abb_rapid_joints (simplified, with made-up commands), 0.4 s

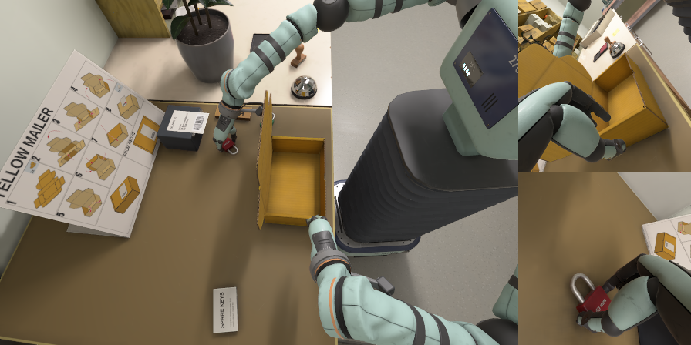R joints 80 23 -89 41 118 -40 -15, 652 -58 13, 5 -5 -100, 66 76 -1, 21, tips 19 14 104, 12 58 105, 5 37 54. L joints 27 53 -6 101 132 -103 -21, 433 259 130, 3 -20 -98, -14 97 -20, 17, tips 12 -19 104, 13 -60 106, 5 -37 62. Torso joints 316. Base. Camera 520 371 680, 5 -44 -90, -100 4 -7
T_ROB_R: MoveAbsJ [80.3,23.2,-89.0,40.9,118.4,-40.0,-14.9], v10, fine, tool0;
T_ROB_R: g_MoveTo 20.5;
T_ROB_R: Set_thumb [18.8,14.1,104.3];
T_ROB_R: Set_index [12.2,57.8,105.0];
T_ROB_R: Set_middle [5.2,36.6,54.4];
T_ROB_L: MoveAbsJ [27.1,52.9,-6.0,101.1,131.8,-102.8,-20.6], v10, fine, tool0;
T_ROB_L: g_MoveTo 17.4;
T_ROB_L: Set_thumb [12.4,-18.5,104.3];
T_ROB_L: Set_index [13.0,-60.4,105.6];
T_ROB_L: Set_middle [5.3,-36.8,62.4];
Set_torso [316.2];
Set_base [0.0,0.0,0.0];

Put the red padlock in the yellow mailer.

T_ROB_R: MoveAbsJ [83.3,26.6,-89.8,46.4,117.5,-41.4,-10.0], v80, fine, tool0;
T_ROB_R: g_MoveTo 6.0;
T_ROB_R: Set_thumb [18.6,42.1,96.3];
T_ROB_R: Set_index [16.9,32.5,95.8];
T_ROB_R: Set_middle [5.2,37.1,53.3];
T_ROB_L: MoveAbsJ [27.1,52.9,-5.9,101.2,131.8,-102.8,-20.6], v10, fine, tool0;
T_ROB_L: g_MoveTo 17.7;
T_ROB_L: Set_thumb [12.5,-18.3,104.4];
T_ROB_L: Set_index [13.1,-59.5,105.3];
T_ROB_L: Set_middle [5.3,-36.8,62.6];
Set_base [-0.1,0.2,0.0];
